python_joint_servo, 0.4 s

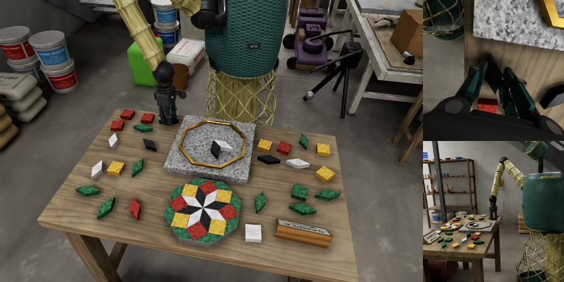R joints 153 43 -11 139 90 31 -11, 440 -404 34, 0 -1 -100, 92 -39 0, 34. Torso joints 634. Base. Camera 1458 -282 852, -72 5 -69, 6 100 1
arm.servo_j([2.668, 0.748, -0.199, 2.422, 1.571, 0.535, -0.189])
arm.gripper.move(0.034)
torso.move(0.634)
base.move(0.000, 0.000, 0.000)

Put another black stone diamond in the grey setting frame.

arm.servo_j([2.696, 0.742, -0.204, 2.431, 1.604, 0.544, -0.214])
arm.gripper.move(0.024)
